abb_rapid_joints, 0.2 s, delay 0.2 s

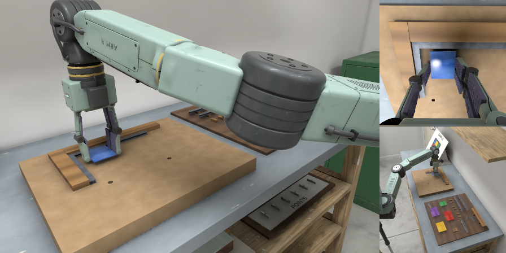R joints -73 102 81 61 84 104 10, 697 425 56, 0 0 -100, 1 -100 0, 47. Torso joints 597. Base. Camera 174 593 313, 73 -57 -39, -62 -78 -3
MoveAbsJ [-73.3,101.9,81.1,61.3,83.9,103.5,9.8], vmax, fine, tool0;
g_MoveTo 46.9;
Set_torso [596.8];
Set_base [0.0,0.0,0.0];

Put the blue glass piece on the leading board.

MoveAbsJ [-72.2,102.1,82.7,59.9,83.3,102.3,10.3], vmax, fine, tool0;
g_MoveTo 38.2;
Set_base [-0.1,0.1,0.0];
